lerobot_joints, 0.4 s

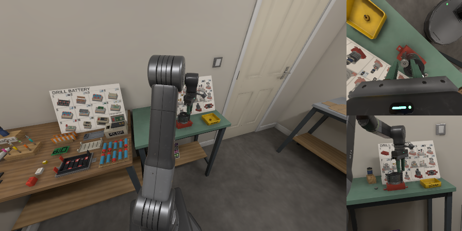R joints 26 38 65 0 77 107, 538 -306 968, 0 0 -100, -73 68 0, 33. Torso joints 370. Base. Camera -84 -24 1427, 78 -21 -59, -26 -97 0
{"j1.pos": 25.9, "j2.pos": 37.6, "j3.pos": 65.4, "j4.pos": -0.2, "j5.pos": 77.1, "j6.pos": 107.1, "grip.pos": 30, "t1.pos": 369.9, "forward.pos": 0.0, "left.pos": 0.0, "turn_left.pos": 0.0}

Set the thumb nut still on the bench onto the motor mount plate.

{"j1.pos": 24.7, "j2.pos": 35.7, "j3.pos": 64.0, "j4.pos": -0.2, "j5.pos": 80.3, "j6.pos": 92.7, "grip.pos": 37, "t1.pos": 369.9, "forward.pos": 0.0, "left.pos": 0.1, "turn_left.pos": 0.0}
